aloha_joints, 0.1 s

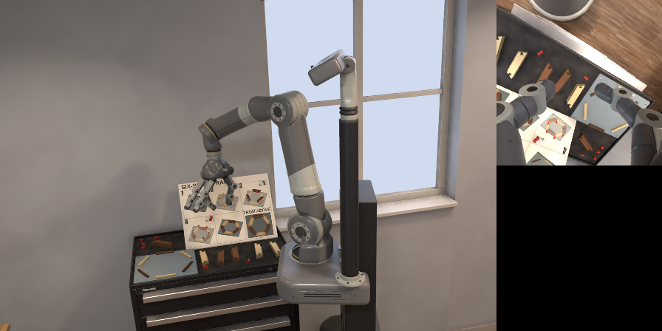R joints 26 4 -10 110 -21 85 -108, 408 -231 307, -4 9 -99, 70 72 4, 48, tips 0 -42 176, 30 125 157, 0 30 178, -30 125 157. Torso joints 892. Base. Camera 15 1476 1007, 15 -94 -30, -99 -13 -7
[0.449, 0.065, -0.181, 1.914, -0.363, 1.485, -1.885, 0.32, 0.000, -0.042, 0.176, 0.030, 0.125, 0.157, 0.000, 0.030, 0.178, -0.030, 0.125, 0.157, 0.892, 0.000, 0.000, 0.000]

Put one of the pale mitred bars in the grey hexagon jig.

[0.493, 0.106, -0.223, 1.970, -0.302, 1.366, -1.846, 0.26, 0.000, -0.033, 0.176, 0.030, 0.125, 0.157, 0.000, 0.029, 0.178, -0.030, 0.125, 0.157, 0.892, 0.000, 0.000, 0.000]
